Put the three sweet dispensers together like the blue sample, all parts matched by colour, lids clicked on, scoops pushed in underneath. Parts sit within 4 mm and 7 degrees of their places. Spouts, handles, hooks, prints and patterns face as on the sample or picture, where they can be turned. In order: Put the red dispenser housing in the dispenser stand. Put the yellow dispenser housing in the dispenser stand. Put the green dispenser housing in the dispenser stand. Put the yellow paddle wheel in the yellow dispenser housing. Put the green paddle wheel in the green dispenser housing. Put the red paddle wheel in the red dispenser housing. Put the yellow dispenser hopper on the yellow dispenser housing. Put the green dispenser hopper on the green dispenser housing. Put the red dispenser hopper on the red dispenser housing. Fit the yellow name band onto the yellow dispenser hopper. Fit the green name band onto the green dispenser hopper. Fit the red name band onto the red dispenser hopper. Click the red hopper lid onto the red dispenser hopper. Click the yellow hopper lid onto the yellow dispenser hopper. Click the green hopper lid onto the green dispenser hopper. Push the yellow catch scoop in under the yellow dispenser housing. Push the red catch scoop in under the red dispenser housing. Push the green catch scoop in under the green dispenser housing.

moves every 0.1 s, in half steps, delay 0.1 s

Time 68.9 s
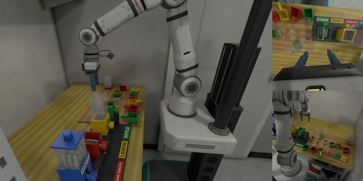C526 R452575410501600499509499400066e534476415

R470554589499490502500
R470556589499490502500
R472554590502488501500
R472554590502488501500
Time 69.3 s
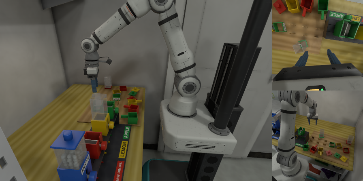C526 R445588431500600499517499401066e521481423

R471554587500490500500
R472550581500492500500
R480540565502492501500
R488526544502494501500
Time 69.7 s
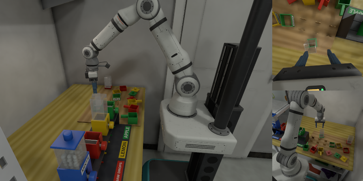C526 R440598447501600499524499403066e513487430

R493512523
hold
hold
hold
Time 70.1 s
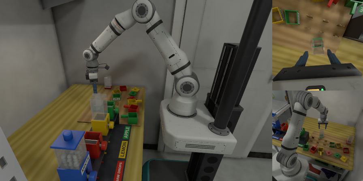C526 R438602454501600500526500404066e510490433

hold
hold
R501520498
R503538499
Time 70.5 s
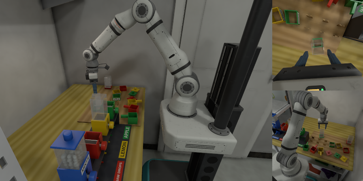C526 R438602453500600500526500404066e510490433

R502546501
R500540500499500502500
R500536500
R500532500500500500495
